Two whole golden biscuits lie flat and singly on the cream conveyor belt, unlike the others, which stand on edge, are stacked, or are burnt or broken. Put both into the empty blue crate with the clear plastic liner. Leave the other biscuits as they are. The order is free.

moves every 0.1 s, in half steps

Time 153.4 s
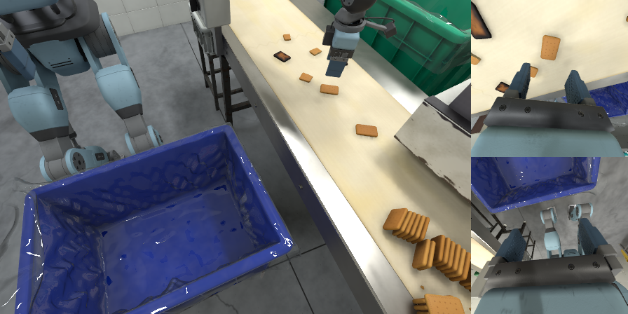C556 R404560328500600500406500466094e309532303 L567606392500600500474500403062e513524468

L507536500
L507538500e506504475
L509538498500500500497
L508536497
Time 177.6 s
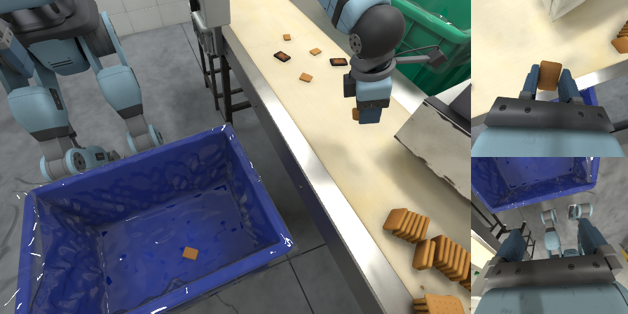C556 R404559328500600500406500466094e309532303 L572597340532595493479500402035e512523428

L458480432
L465486441
L473490458
L482494473
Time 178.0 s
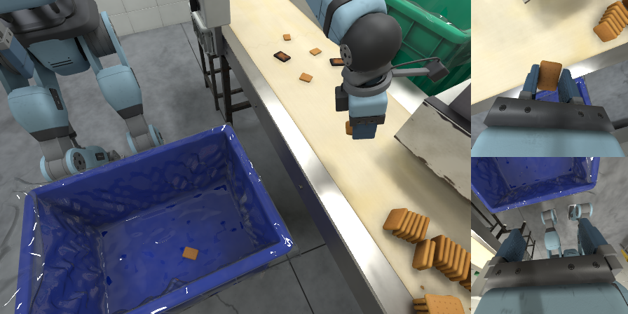C556 R404559328500600500406500466094e309531303 L563594327532595493479500402035e510523419

L493496488
hold
L500500500
hold
L499500498
L488502497
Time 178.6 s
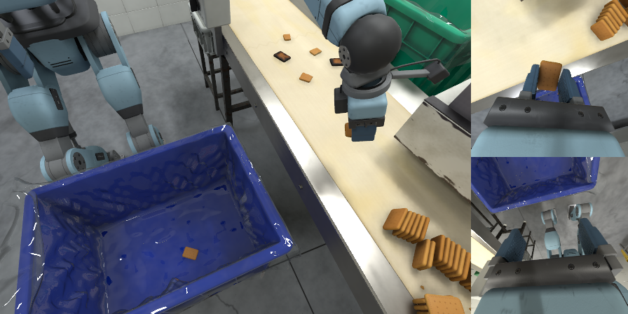C556 R404559328500600500406500466094e309531303 L563593326532595493479500402035e509523417

L472504494
L453506488e501492502
L434510483e500490500
L416512479e499490496
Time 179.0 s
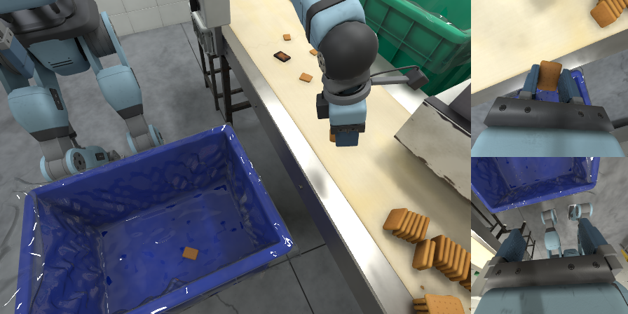C556 R404559328500600500406500466094e309531303 L553595323532595493479500402035e510522418

L403514476
L398516475
L398516475
L398516475e492498476
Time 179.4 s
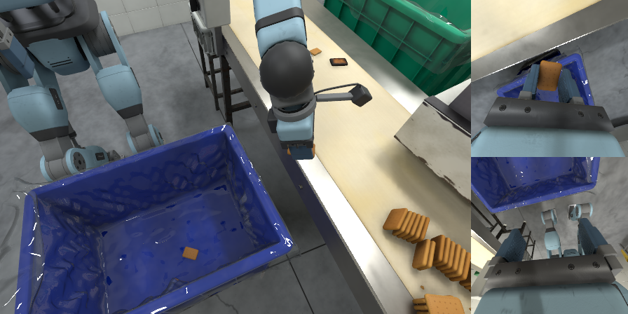C556 R404559328500600500406500466094e309531303 L531598318532595493479500402035e509521416

L398516475e488494469
L396514474
L396514474
L398516475
